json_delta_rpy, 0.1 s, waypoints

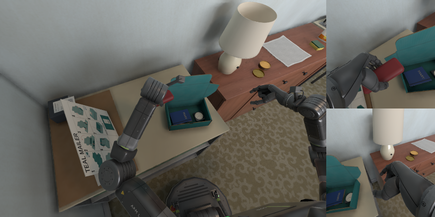R 507 -257 1040, 30 57 -76, 88 -47 -1, 34, tips 15 13 124, 15 80 126, 6 44 74, -10 40 66, -22 39 59. L 584 201 1051, -5 -20 -98, -98 -17 8, 51, tips 15 -12 125, 21 -78 126, 5 -77 125, -13 -75 122, -28 -73 109. Base. Camera 211 286 1629, 48 -14 -87, -23 -97 4

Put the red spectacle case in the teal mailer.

{"right": {"position": {"x": 0.3, "y": 0.6, "z": 0.2}, "rotation": {"roll": 0.0, "pitch": -0.1, "yaw": 0.3}, "thumb": {"thumb_x": -0.4, "thumb_y": -0.8, "thumb_z": 0.0}, "index": {"index_x": -0.8, "index_y": 0.1, "index_z": -0.6}, "middle": {"middle_x": 0.0, "middle_y": 0.1, "middle_z": -0.6}, "ring": {"ring_x": -0.1, "ring_y": 0.1, "ring_z": -0.3}, "little": {"little_x": 0.5, "little_y": 0.1, "little_z": -0.1}}, "left": {"position": {"x": -16.6, "y": -59.9, "z": -50.2}, "rotation": {"roll": 0.1, "pitch": 0.0, "yaw": -2.7}, "grip": 0.38, "thumb": {"thumb_x": 3.0, "thumb_y": -34.0, "thumb_z": -8.0}, "index": {"index_x": -0.2, "index_y": 17.8, "index_z": -3.1}, "middle": {"middle_x": -0.3, "middle_y": 10.3, "middle_z": -2.3}, "ring": {"ring_x": -0.1, "ring_y": 4.3, "ring_z": -0.6}, "little": {"little_x": -0.1, "little_y": 0.3, "little_z": 0.0}}, "base": {"forward": 0.7, "left": 0.6, "turn_left": 0.0}}
